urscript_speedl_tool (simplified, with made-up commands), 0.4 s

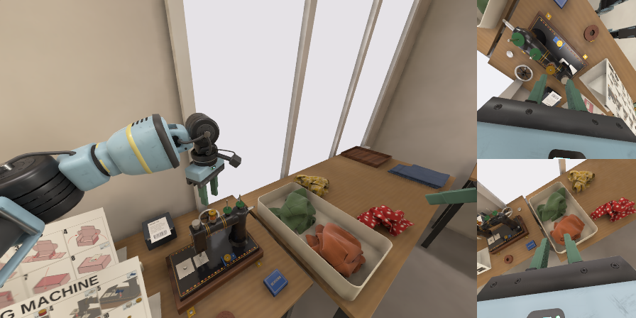R 415 215 253, -16 73 66, 97 1 23, 30. L -87 318 379, 1 100 1, -47 2 -88, 37. Base. Camera 1464, 0 45 89, 100 0 0

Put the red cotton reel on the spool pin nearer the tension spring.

right: speedl(in_tool([0.000, 0.000, 0.000, 0.00, 0.00, 0.00]), a=5)
right: rq_move(186)
left: speedl(in_tool([-0.103, 0.260, -0.030, 0.01, -0.01, -0.51]), a=5)
left: rq_move(168)
set_base([0.000, 0.000, 0.000])
